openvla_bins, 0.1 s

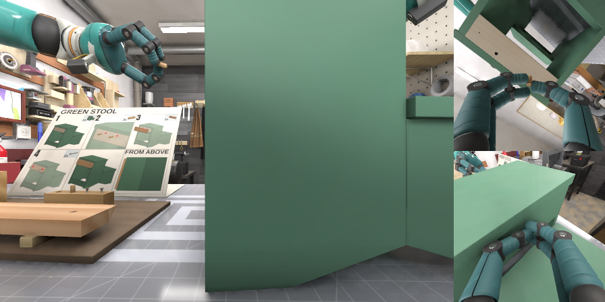R 169 -164 324, -68 47 56, 64 0 77, 0, tips 0 -2 142, 12 2 146, -12 1 146. L -120 -164 352, 96 26 -7, -9 59 80, 0, tips 0 10 130, 12 -9 131, -12 -6 130. Base. Head 25 0. Camera 1080, 0 -100 0

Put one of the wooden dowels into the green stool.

128 128 128 128 128 128 0 128 128 128 128 128 128 128 128 128 136 124 128 122 121 117 0 128 128 128 128 128 128 128 128 128 128 128 128 128 128
